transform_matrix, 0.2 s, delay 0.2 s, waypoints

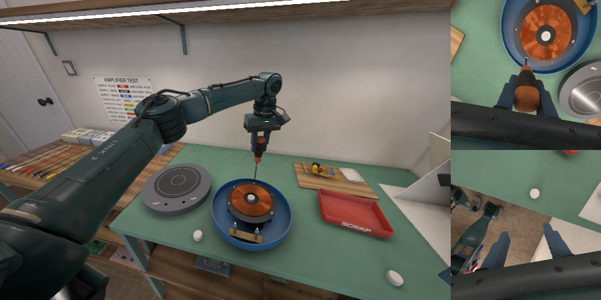R 367 -310 175, 0 -1 -100, 64 -77 0, 56. L 588 84 219, 0 1 -100, -54 84 1, 29. Base. Camera 114 32 486, 80 30 -51, 35 -94 0
right matrix: 0.771 0.636 -0.005 0.367 0.636 -0.771 -0.009 -0.310 -0.009 0.004 -1.000 0.175; gripper: 0.056
left matrix: -0.843 -0.538 0.000 0.588 -0.538 0.843 0.009 0.084 -0.005 0.008 -1.000 0.219; gripper: 0.029
base: 0.000 0.000 0.000

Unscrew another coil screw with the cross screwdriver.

right matrix: 0.769 0.639 -0.004 0.367 0.639 -0.769 -0.007 -0.310 -0.008 0.003 -1.000 0.175
left matrix: -0.998 -0.070 -0.004 0.588 -0.070 0.998 0.008 0.084 0.004 0.008 -1.000 0.217; gripper: 0.000
base: 0.000 0.000 -0.001
